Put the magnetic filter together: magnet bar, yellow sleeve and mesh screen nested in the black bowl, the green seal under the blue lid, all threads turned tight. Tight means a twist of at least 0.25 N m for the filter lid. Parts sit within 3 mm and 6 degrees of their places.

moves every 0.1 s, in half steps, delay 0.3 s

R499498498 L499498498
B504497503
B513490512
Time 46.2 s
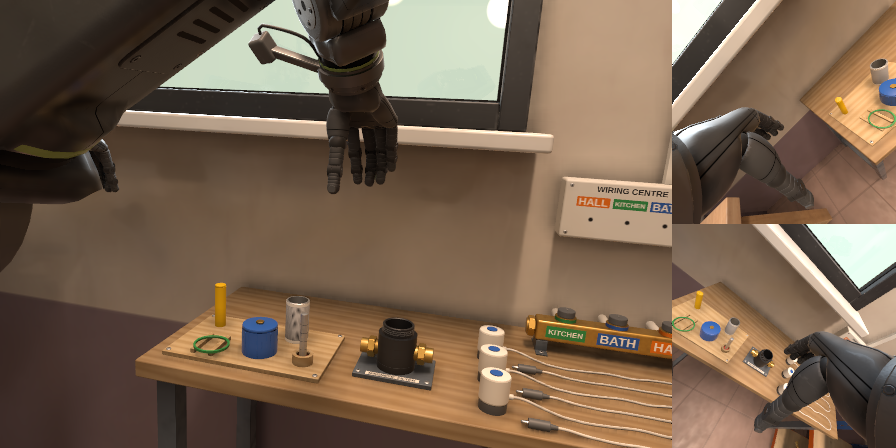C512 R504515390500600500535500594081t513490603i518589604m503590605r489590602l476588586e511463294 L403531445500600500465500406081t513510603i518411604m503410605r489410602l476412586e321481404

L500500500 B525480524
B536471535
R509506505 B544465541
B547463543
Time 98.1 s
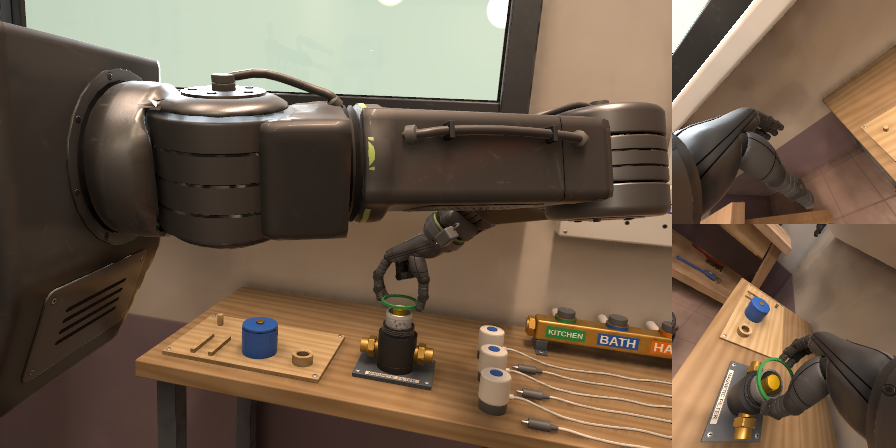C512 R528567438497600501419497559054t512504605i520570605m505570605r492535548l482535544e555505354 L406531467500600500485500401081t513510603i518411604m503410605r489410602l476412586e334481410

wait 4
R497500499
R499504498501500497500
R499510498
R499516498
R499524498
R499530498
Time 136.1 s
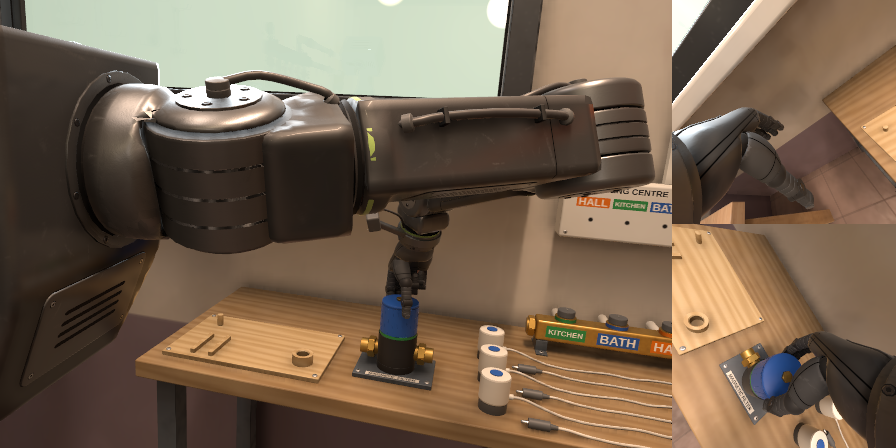C512 R528571437496596473511527596054t511508605i520574605m506574605r491535548l482535543e553501359 L406531467500600500485500401081t513510603i518411604m503410605r489410602l476412586e334480410

R503500497497652499500
R503498497497644499500e468472561
R502498495497630499500e464464561
R502498495497612499500t506531494i498484499r500501500e463460554
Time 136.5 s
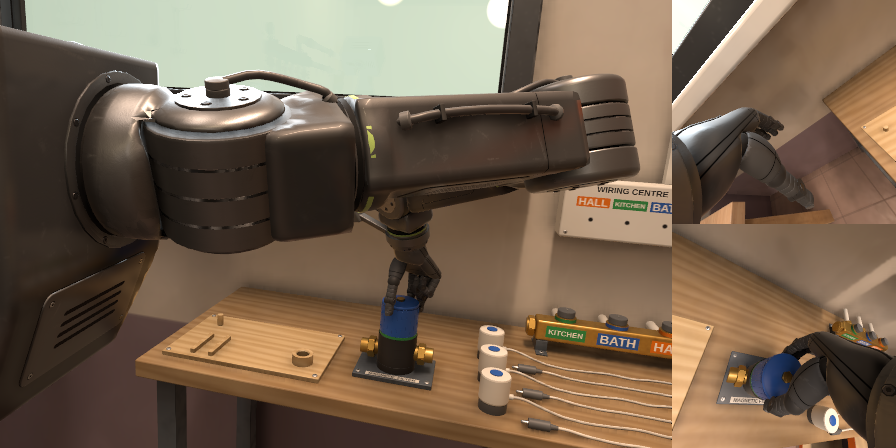C512 R528571437477596485577528557054t510507605i520574605m506574605r491536547l482535543e551499366 L406531467500600500485500401081t513510603i518411604m503410605r489410602l476412586e334480410

R501498497498594501500
R501498497498578501500e473478537
R501498497499564503500
R500498496497548503500t510531494e483486521
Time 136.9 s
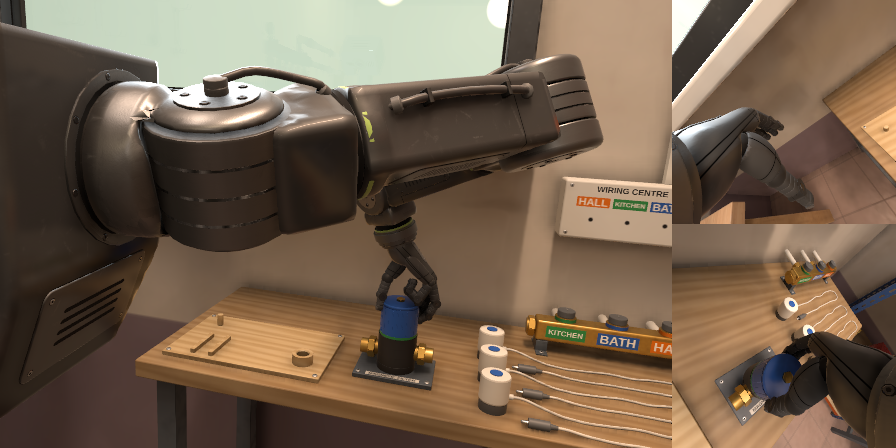C512 R528571437473596503596527494054t510508605i520574605m506574605r492536547l482535543e546493374 L406531467500600500485500401081t513510603i518411604m503410605r489410602l476412586e334480410

hold
Rt515531494m498483498
Rt517531493m497482497
hold
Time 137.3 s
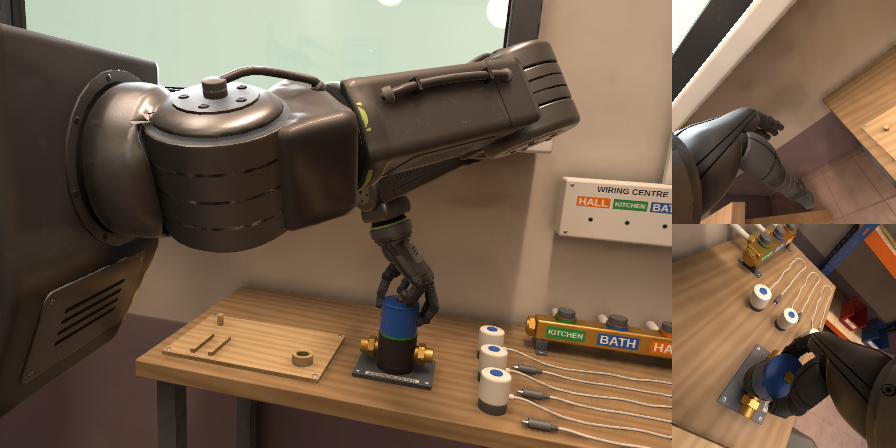C512 R528571438476596512589527463054t505508604i522574606m507575605r492536547l482535543e543491377 L406531467500600500485500401081t513510603i518411604m503410605r489410602l476412586e334480410

R502498495499504503500t519531493i495484498
hold
hold
Rt514524496i497488499m498487498
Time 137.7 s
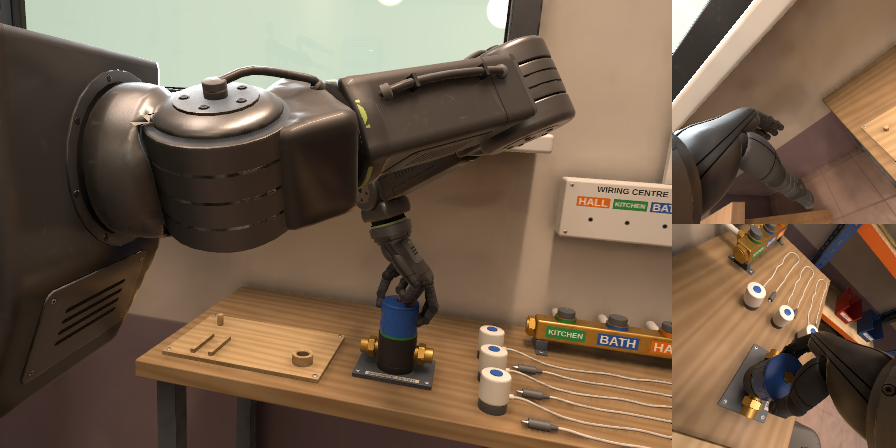C512 R528571438476596512588527461054t505508604i522574606m507575605r492536547l482535543e543491377 L406531467500600500485500401081t513510603i518411604m503410605r489410602l476412586e334480410

R501496497t505508500i499496500m499496500
R501494497t499500500i500501500m500501500
Rt500499500i500502500m500502500
R499490498t501499500i500502500m500502500e495492504
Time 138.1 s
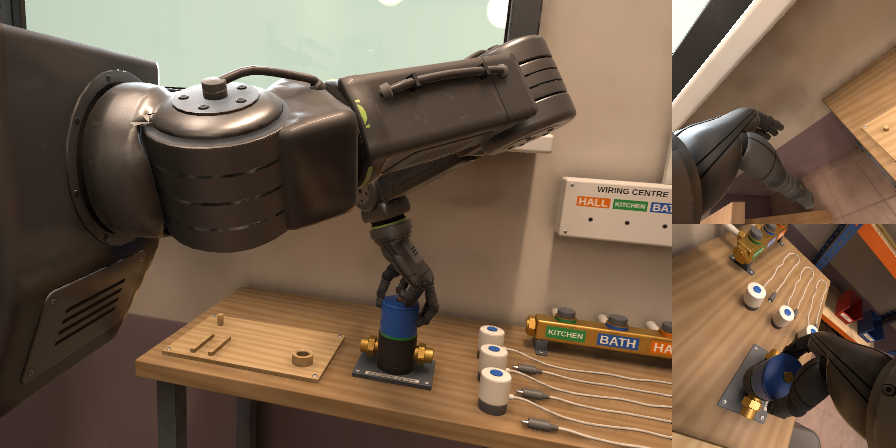C512 R528571438476596512588527461055t506507604i522573605m507575605r492536547l482535543e543491377 L406531467500600500485500401081t513510603i518411604m503410605r489410602l476412586e334480410

R499486498t501499500i500503500m500503500e495488502 Le500508504
R499476498500496500500t502495500i500505500m500505500r500499501l500499501e494480501
R499464498500490500500t505487500i499510500m499510500r500500503l500500502e495472494
R499446498500480500500t506488500i499508500m499510500r500499504l500499503e494460487
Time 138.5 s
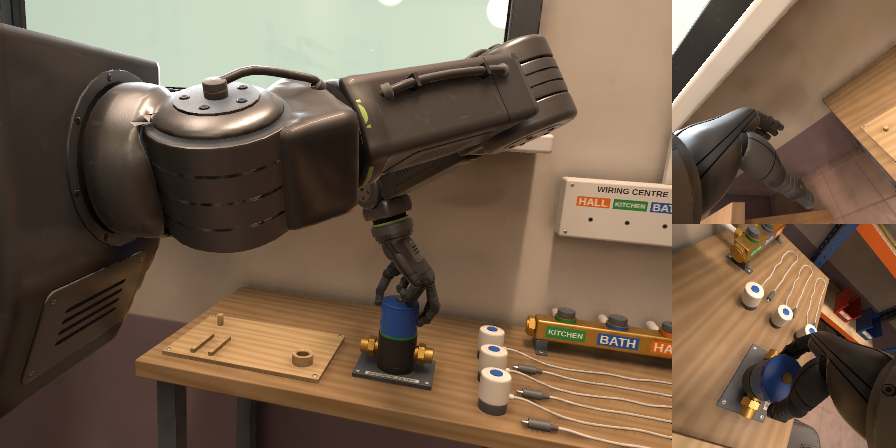C512 R528570437475596512587528460060t505504604i522576605m507578605r492536547l482535543e543490377 L406531467500600500485500401081t513510603i518411604m503410605r489410602l476412586e334480410

R498426496500472500500t505494500m499505500l501498505e493450481
R489408485500464500500i499500500m499500500r500497504e494436468
R473398470498456501500m499498500r500499504l500500502e493428457
R449412446498450501500r500499503l500500502e499434445
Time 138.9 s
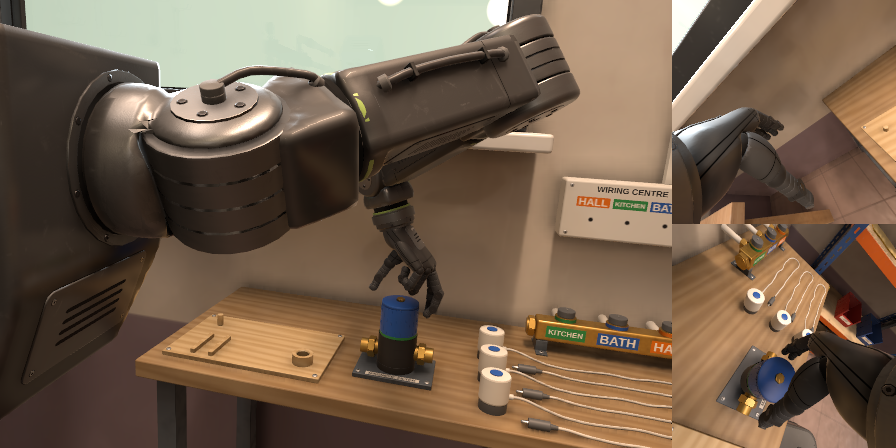C512 R528563438474596510590528467081t511492604i521586605m506588605r492535551l482534546e542484375 L406531467500600500485500401081t513510603i518411604m503410605r489410602l476412586e334481410

R431434426498450501500m500499500e505450443
R425458418500452500500r500500501e506466447
R427472421500456500500e508476455
R439480433500464500500e505484467
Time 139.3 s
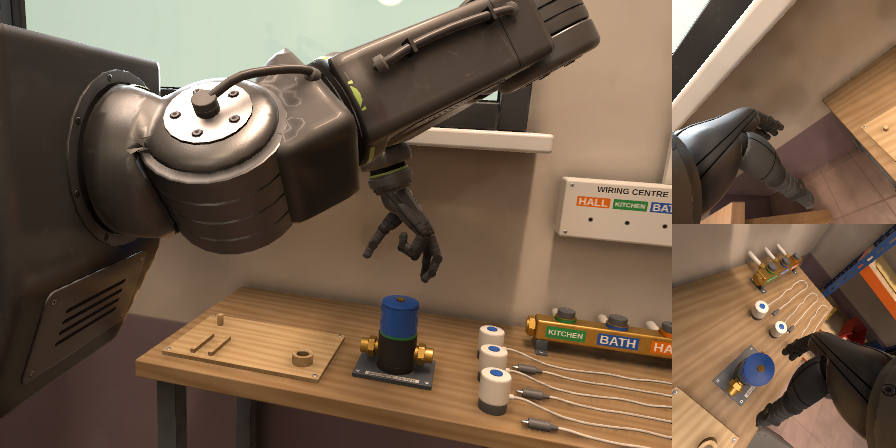C512 R522549431472596503596528491081t512493604i520585605m505586605r492533555l482533550e542474367 L406531467500600500485500401081t513510603i518411604m503410605r489410602l476412586e334481410

R451486446498472501500e503488477
R468492464498482501500e501496488
Re500498496
hold
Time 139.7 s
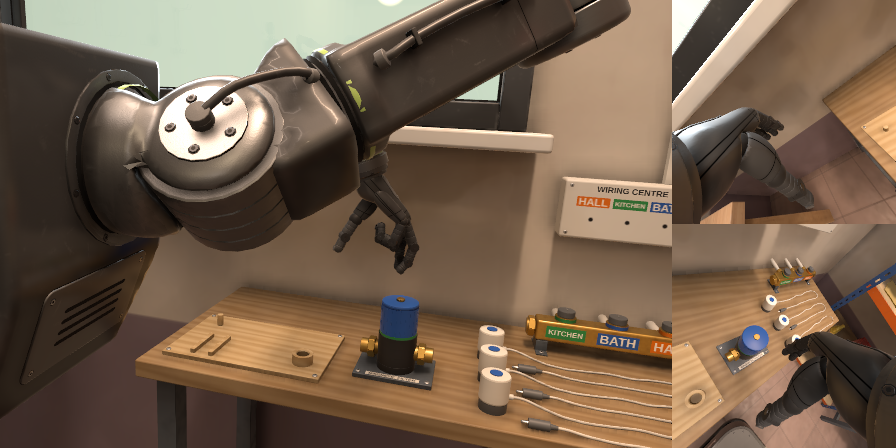C512 R512545420473596498595527512080t512493604i520585605m505586605r492534555l482533550e543470360 L406531467500600500485500401081t513510603i518411604m503410605r489410602l476412586e334481410

hold
hold
hold
hold
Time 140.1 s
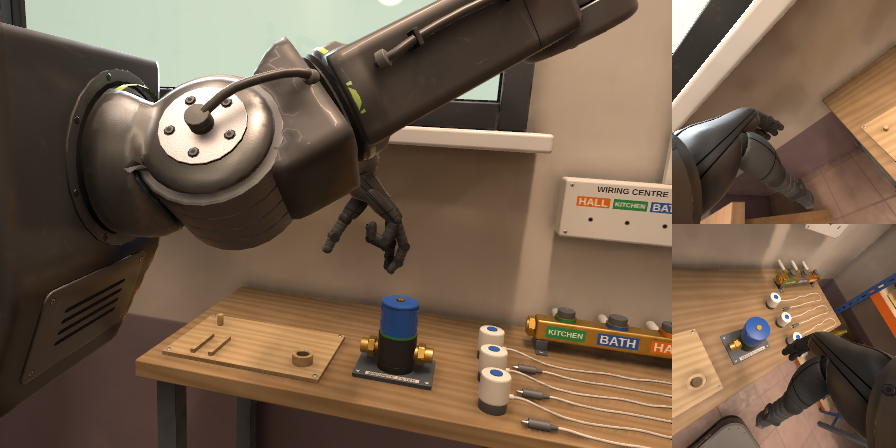C512 R510544417472596496595528515080t512493604i520585605m505586605r492534555l482533550e544470359 L406531467500600500485500401081t513510603i518411604m503410605r489410602l476412586e334481410

hold
hold
hold
hold
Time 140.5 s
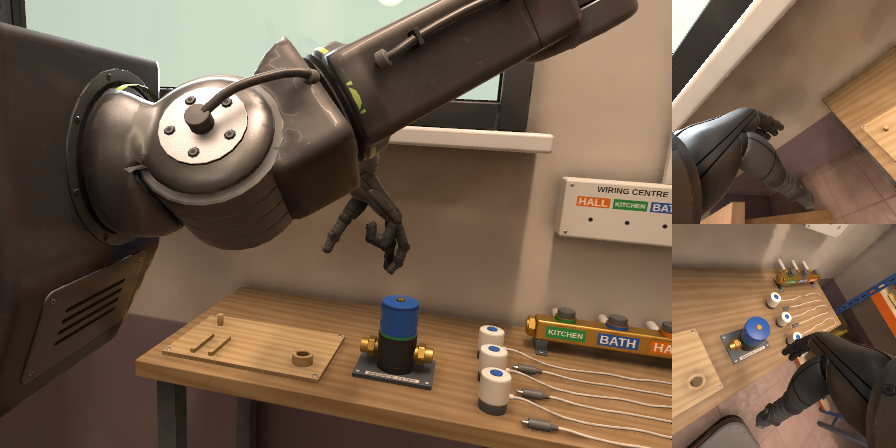C512 R510544417472596496595528515080t512493604i520585605m505586605r492534555l482533550e544470359 L406531467500600500485500401081t513510603i518411604m503410605r489410602l476412586e334481410

hold
hold
hold
hold
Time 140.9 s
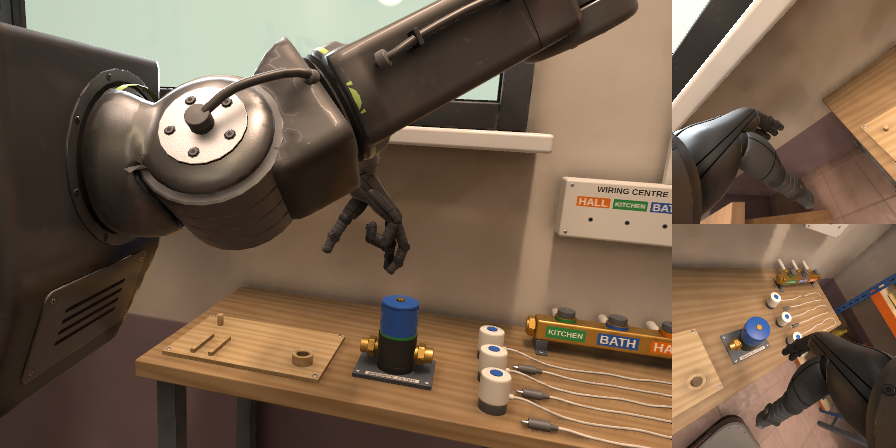C512 R510544417472596496595528515080t512493604i520585605m505586605r492534555l482533550e544470359 L406531467500600500485500401081t513510603i518411604m503410605r489410602l476412586e334481410

done
